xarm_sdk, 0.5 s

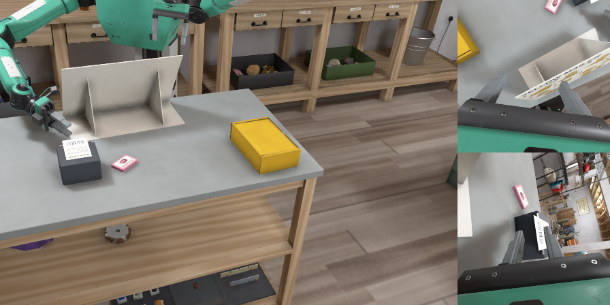R 717 -15 949, 29 92 -25, 25 18 95, 34. L 449 249 1203, 26 -1 -97, 0 -100 0, 90. Base. Camera 1977 748 1823, -82 -14 -56, -21 97 7
right.set_servo_cartesian([717.1, -15.4, 949.0, 105.0, -10.5, 159.8])
right.set_gripper_position(261)
left.set_servo_cartesian([448.7, 248.9, 1202.6, 179.7, -15.1, -0.2])
left.set_gripper_position(697)
base.move(0.0, 0.0, 0.0)

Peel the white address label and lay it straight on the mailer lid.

right.set_servo_cartesian([743.6, 10.9, 945.1, 105.0, -10.5, 159.8])
left.set_servo_cartesian([448.8, 249.0, 1202.5, 179.8, -15.1, -0.2])
base.move(0.0, -0.1, 0.0)
